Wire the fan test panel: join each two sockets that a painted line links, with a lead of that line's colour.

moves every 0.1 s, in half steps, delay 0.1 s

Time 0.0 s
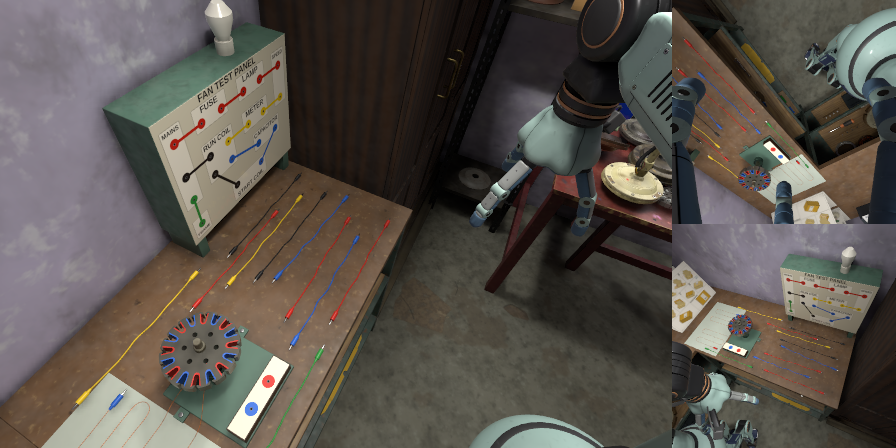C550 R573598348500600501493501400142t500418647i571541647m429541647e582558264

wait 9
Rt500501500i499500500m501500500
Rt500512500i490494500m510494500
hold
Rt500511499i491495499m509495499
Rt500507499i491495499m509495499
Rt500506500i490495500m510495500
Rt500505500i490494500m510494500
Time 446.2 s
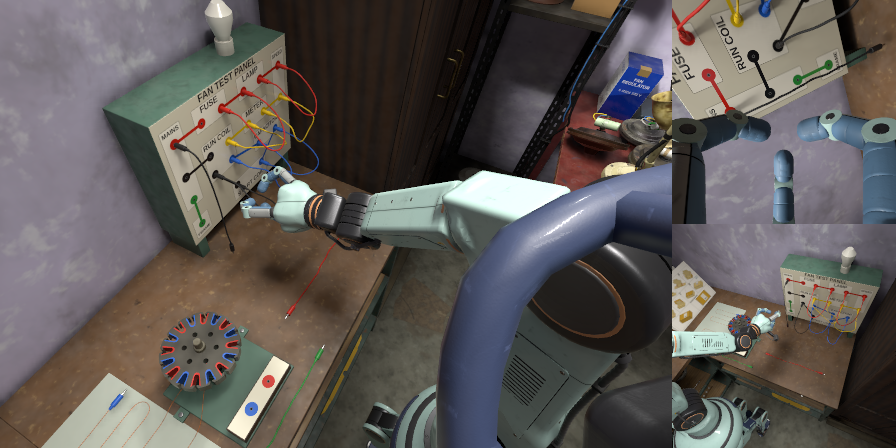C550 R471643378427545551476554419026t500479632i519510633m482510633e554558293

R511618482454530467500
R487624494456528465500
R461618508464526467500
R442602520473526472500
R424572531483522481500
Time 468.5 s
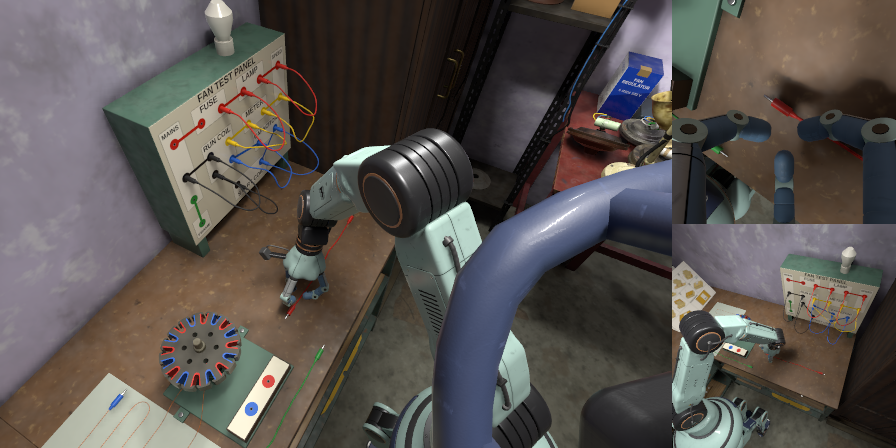C550 R486705363482594470546535582027t500479633i519511633m482511633e525580334

hold
hold
R495514495
R490528489
R488534488
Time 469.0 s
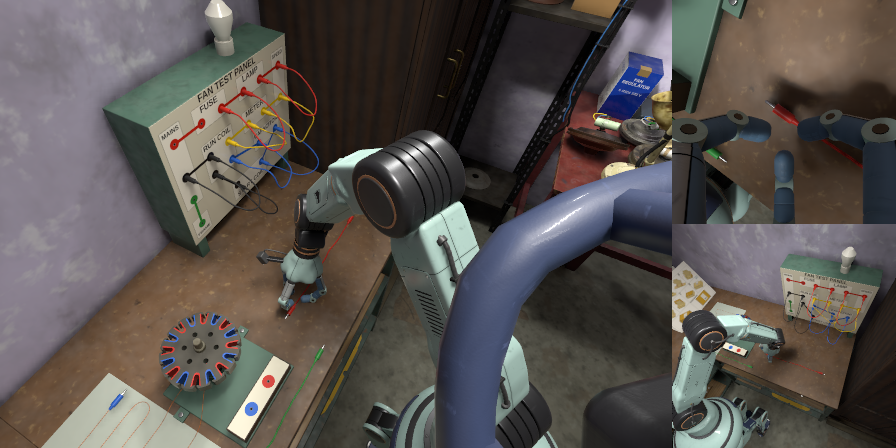C550 R485707362482594470546535582027t500479633i519511633m482511633e524581335

R490532489
R495528495
R500520498
R500510500
hold
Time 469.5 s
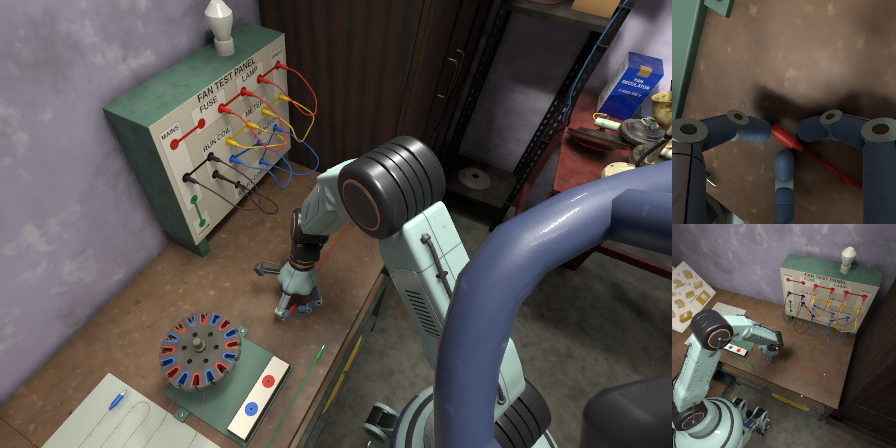C550 R483714360482594470546535582026t500479633i519510632m482510632e521584337

hold
Rt500506500i496498500m504498500
hold
hold
Rt500499500i496498500m504498500
Ri496498500m504498500
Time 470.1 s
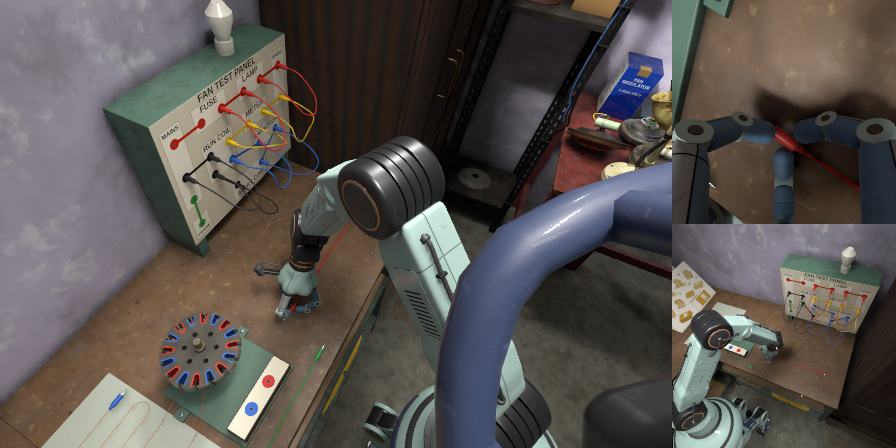C550 R483714360482594470546535582018t500483633i515508632m485508632e521584337

Ri496498500
Ri496498500m504498500
Ri496498500m499501500
Rt500501500i498500499m502499499
Rt500503499i496498497m504498497
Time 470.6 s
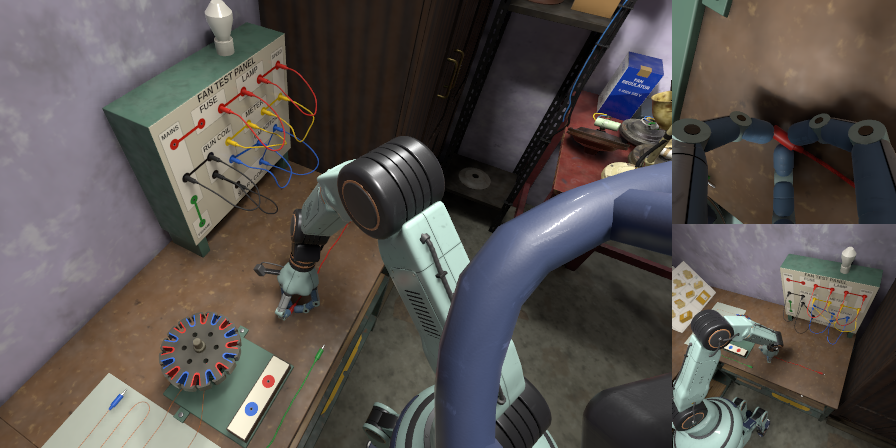C550 R483714360482594470546535582014t500481632i511506633m488507633e521584337

hold
Rt500504498m505498497
Rt500504499
hold
hold
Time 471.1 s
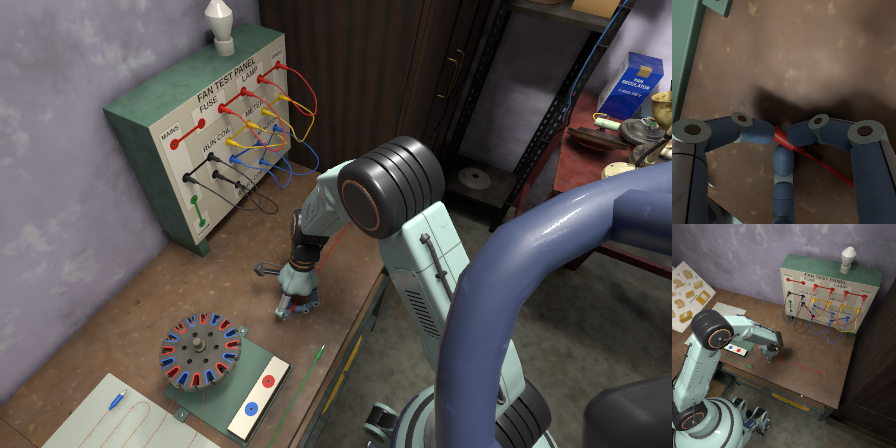C550 R483714360482594470546535582013t500482632i511506632m488506632e521584337

R500486500502502502500
R500470502505506505500
R500458502506518511500i496498497
R498454502505532515500
R493454509507544519500t500501499i495499497
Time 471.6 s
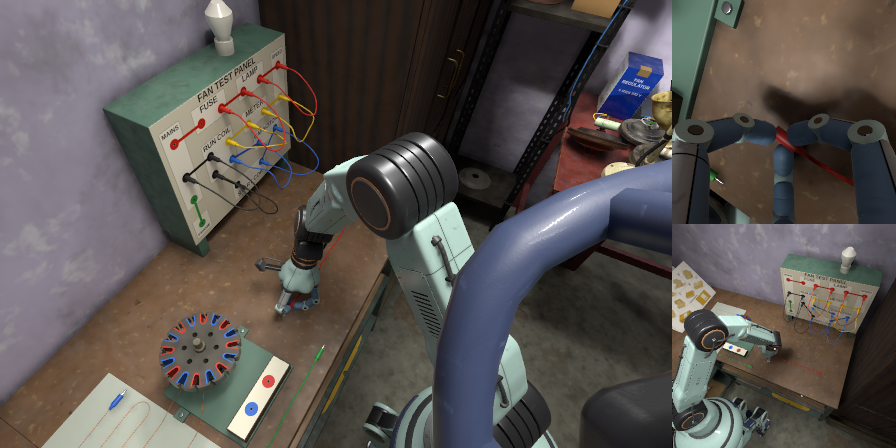C550 R483707360474593475551535578011t500484632i511505632m489506632e526577332

R486456516510552523500
R481464521508554521500
R476476526505552519500
R475486531501548518500
R473492531497548517500
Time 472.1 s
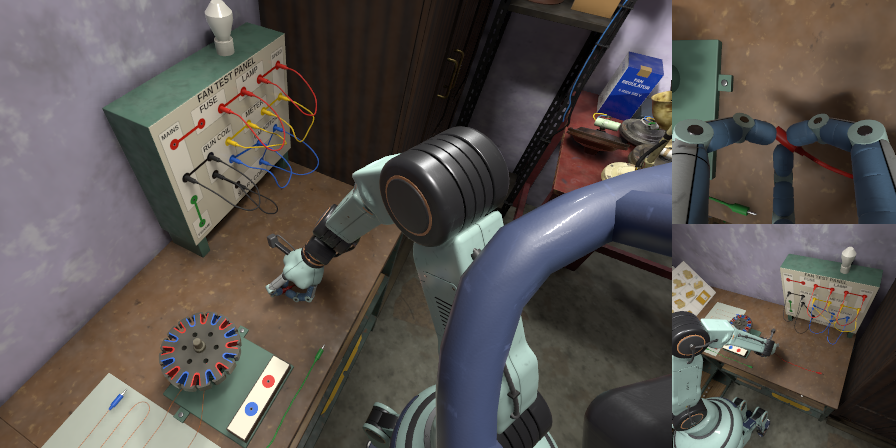C550 R477698366450587499575544550011t500484632i511505632m488506632e532571325

R473496531493548519500
R473500531488546524500
R473502533484546529500
R473502533483544533500
R473502531484542541500
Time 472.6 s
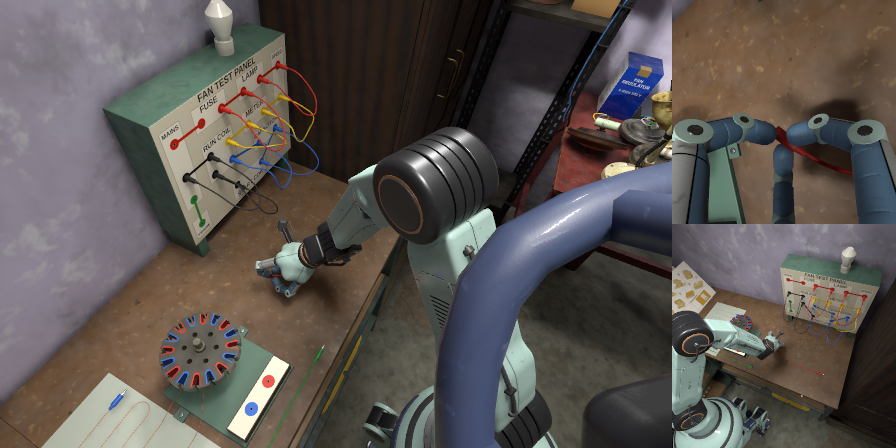C550 R469697375435575515576564510011t500484632i511505632m488506632e529575330

R469504533485542547500
R468504538490542550500i495500498
R466504540498538551500
R461504545508534547500
R452506552513528544500i495500497
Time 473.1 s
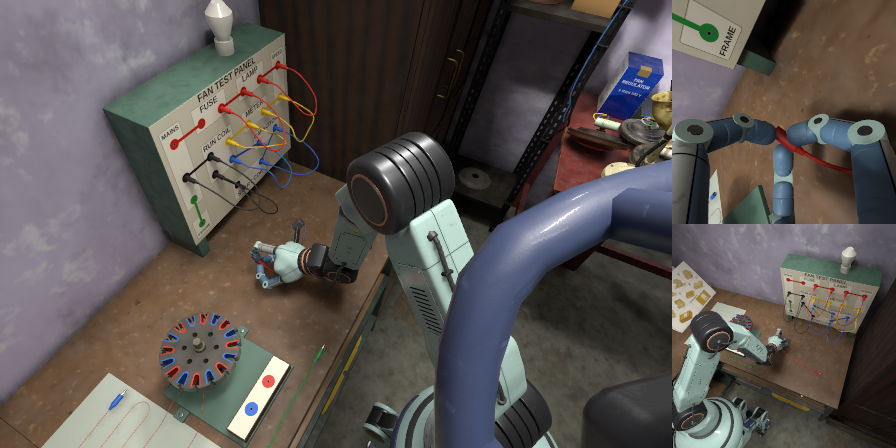C550 R460697386418544536539590480011t500484632i511506632m488506632e520588341

R437510563515514532500m505499498
R428514569515502520500
R431520560514498514500
R438522545510496511500
R450522530507496507500
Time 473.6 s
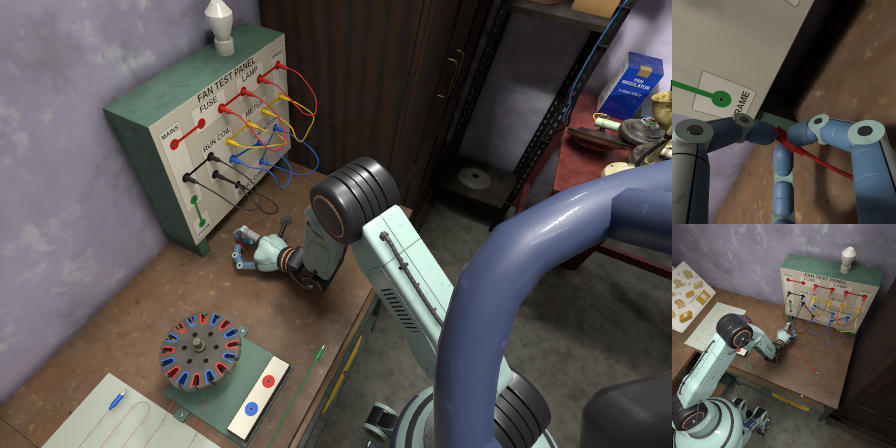C550 R443700402414519547516598490011t500484632i511506632m489506632e510607350

R461520521505496505500
R477512510
hold
R500500498502500500500
Rm506499497
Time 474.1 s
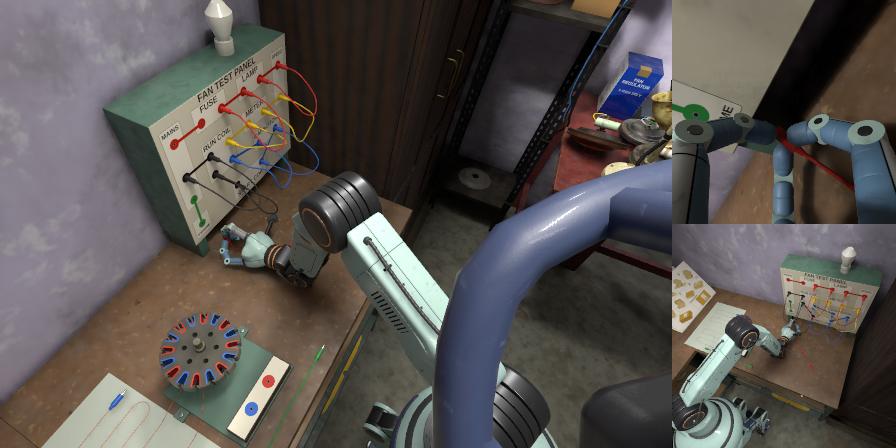C550 R436703406412515545513599493011t500484632i511506632m489506632e507613351

R500500500
hold
R498500502t500502498i493499496m507498496
R489500506t500505496i489497493m510496493
R478500512t500507495i487495491m513494491
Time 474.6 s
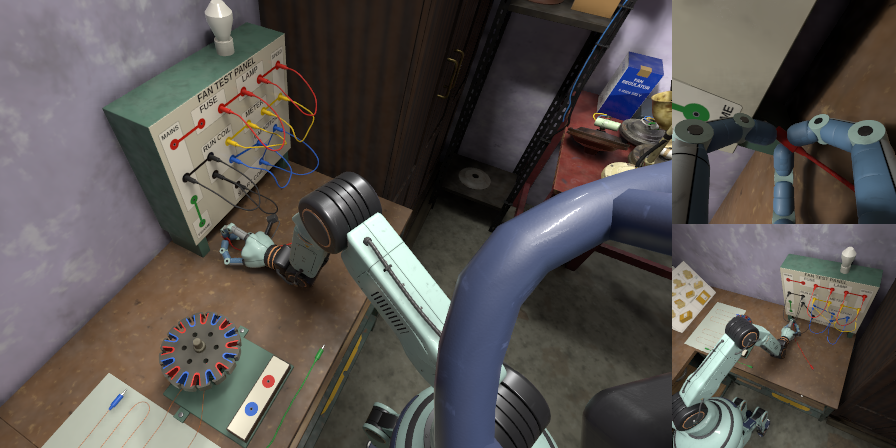C550 R435703406412515545513599494011t500484631i511506632m489506632e507613351

R474500512t500507496
R476498512
R489492508503500504500
R500484502506500509500
R504482499506500511500m512495491
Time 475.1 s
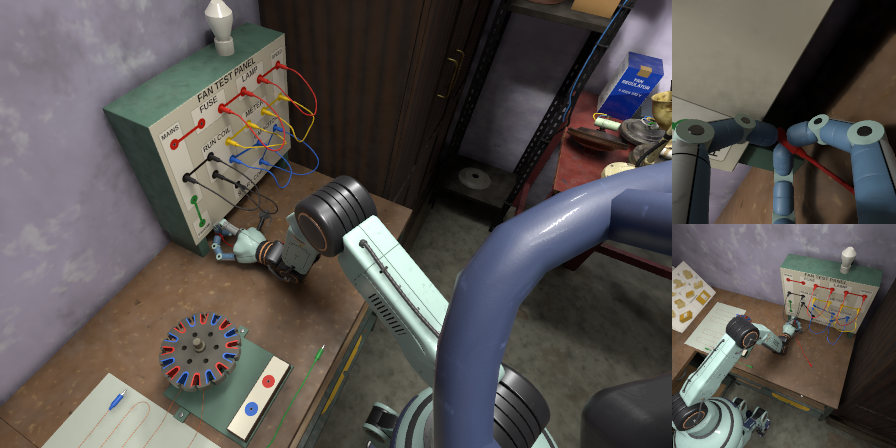C550 R430701409412511545510599495010t500485631i510506632m489506632e506615351

R504480497506500513500m513495491
R504478497506500513500i488494491m512494491
R504480497506500511500
R502488500503500508500
R506496497m512496492
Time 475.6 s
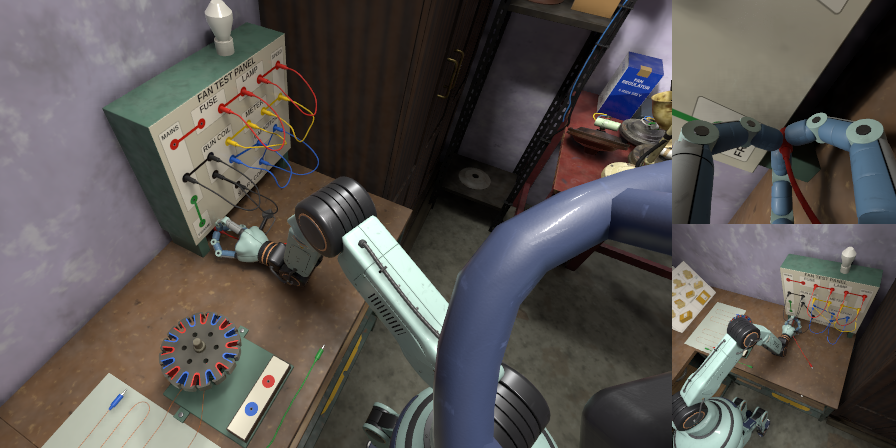C550 R431697408411501546501600500007t500490628i511504632m489504632e506616352

R524496486498502498500
R548494474490504491500
R570498458486506488500i488496492
R578504445483506484500
R546506424483498483500
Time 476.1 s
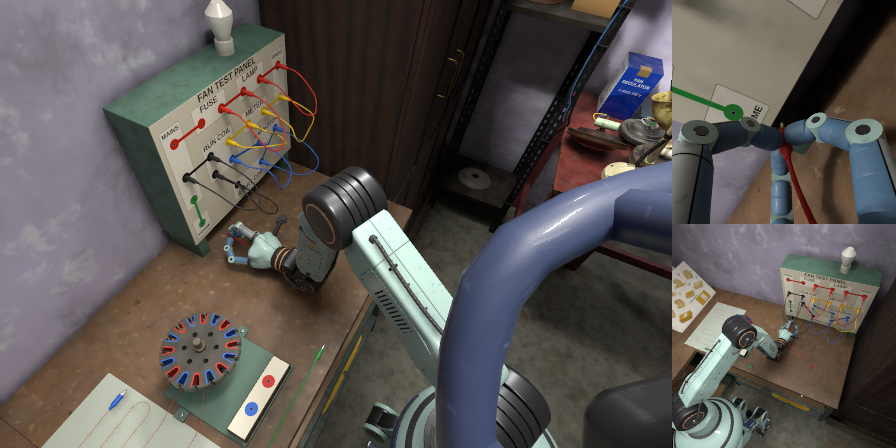C550 R445697400414512549509599491006t500490628i511503632m489503632e510606349

R506506402483488483500
R472504389485480482500
R452494390487478484500
R447468401492478487500t500504499i486495491m514495491
R456440418498480488500
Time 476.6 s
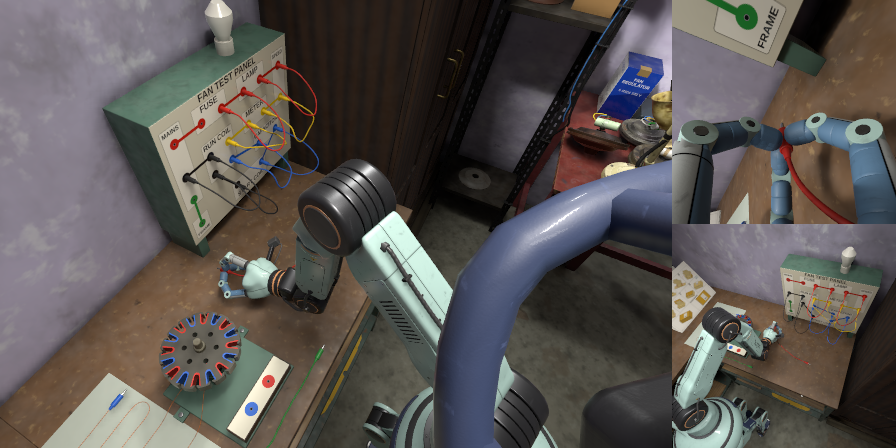C550 R439695372410530533525595482006t500490628i511503632m489503632e509592335

R475408449505486493500
R491382481508492497500
R498374498510496498500
R498374502512498500500
R498374500514500502500
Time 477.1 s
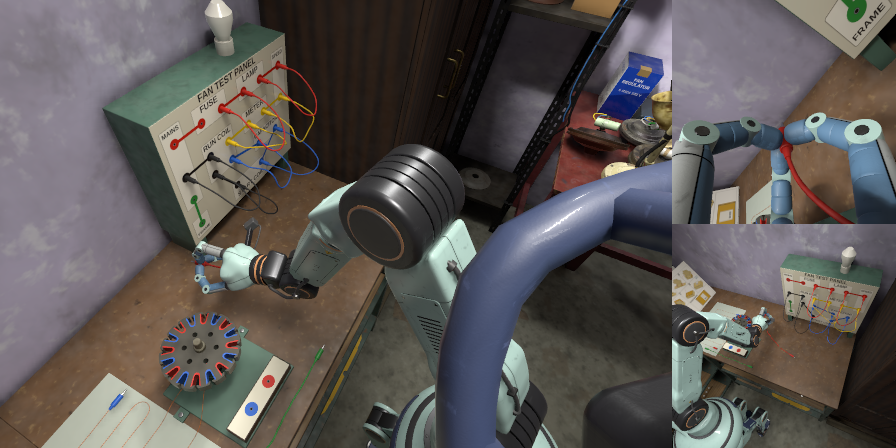C550 R435664365409531529530595492006t500490629i511503632m489503632e525571317

R500376500515500504500
R500374502515500508500
R503378508516502510500
R515392532516508512500
R530414562514514510500
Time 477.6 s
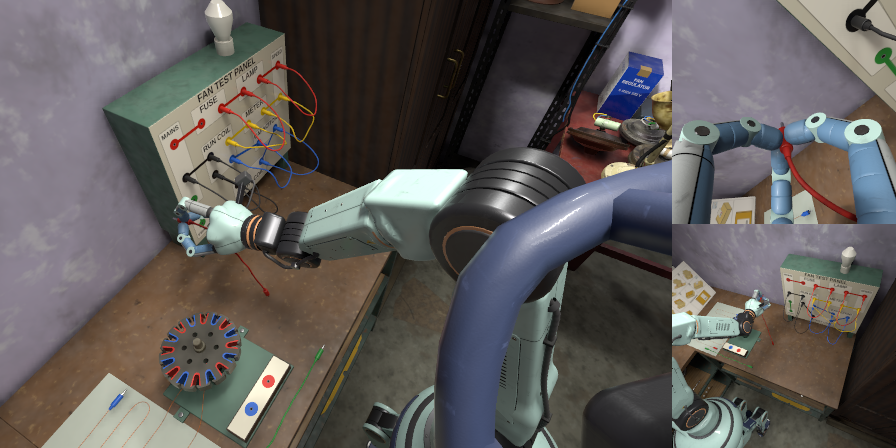C550 R437631368409520535523597505006t500490629i511503632m489503632e542561303

R535446590509518507500
R530470607507520505500
R500488601507514505500
R467496580507506505500
R453500560505502505500
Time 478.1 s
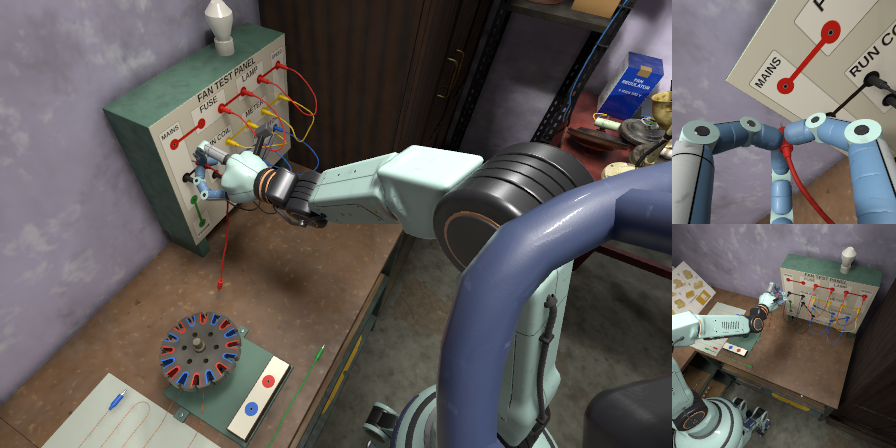C550 R439623393413512547519598509006t500490629i511503632m489503632e539563310

R456502542
R475502520502500502500
R491500506
hold
R500500498
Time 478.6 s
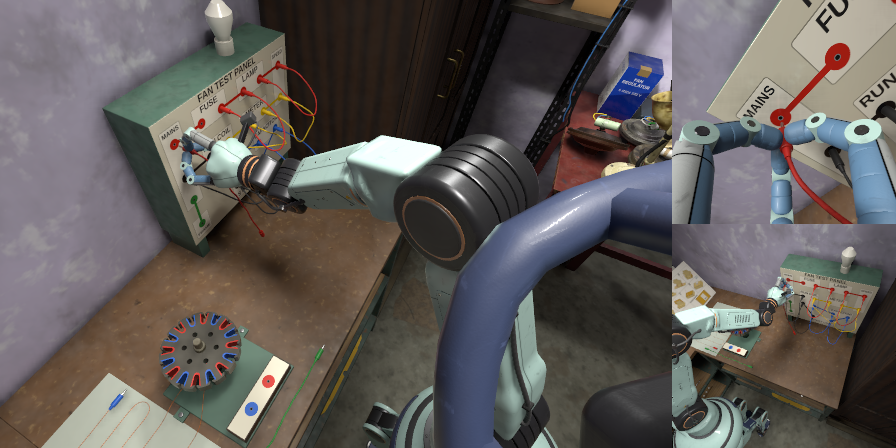C550 R433623399413510548517598511006t500490629i511503632m489503632e534567315

hold
hold
hold
hold
hold
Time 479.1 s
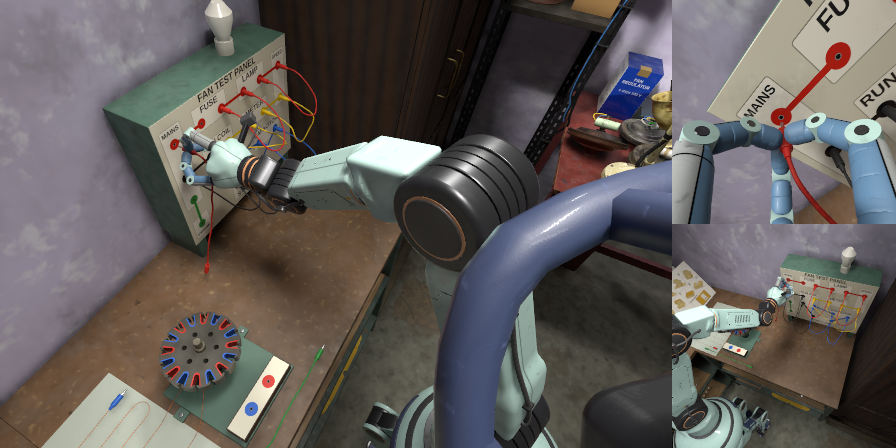C550 R433623399413510548517598511006t500490629i511503632m489503632e534566315

hold
hold
hold
hold
hold
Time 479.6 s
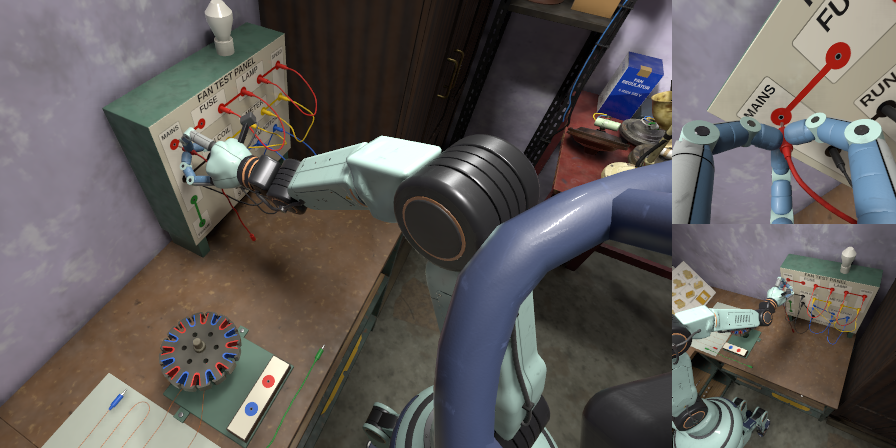C550 R433623399413510548517598511006t500490629i511503632m489503632e534566315

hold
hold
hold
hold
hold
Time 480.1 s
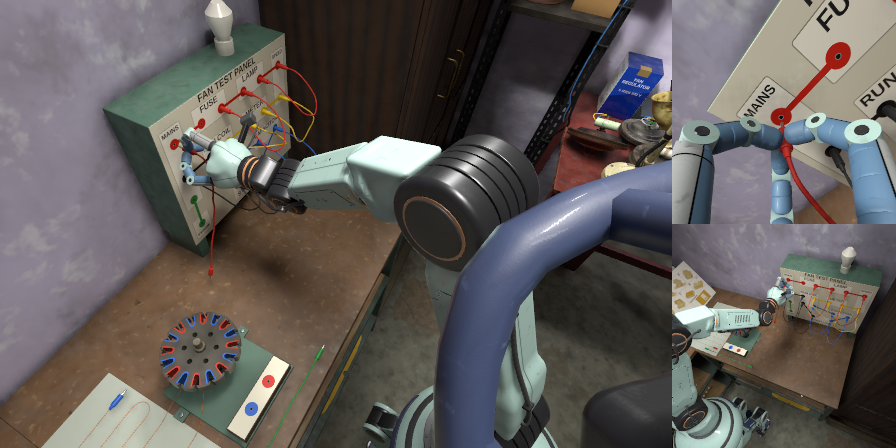C550 R433623399413510548517598511006t500490629i511503632m489503632e534566315

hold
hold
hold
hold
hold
